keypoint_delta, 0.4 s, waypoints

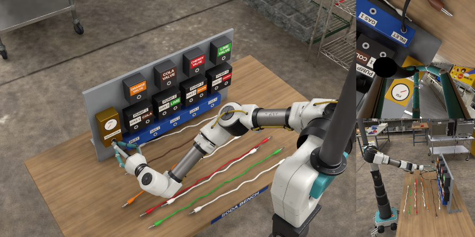R -260 1332 1113, -55 24 80, -82 0 -57, 5, tips 0 -11 198, 8 4 199, -6 5 199. Base. Camera 1492, -1 73 69, 100 1 0

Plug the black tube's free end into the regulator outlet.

R502501502506500504497499497t500516495i479489492m520487492 B500500500
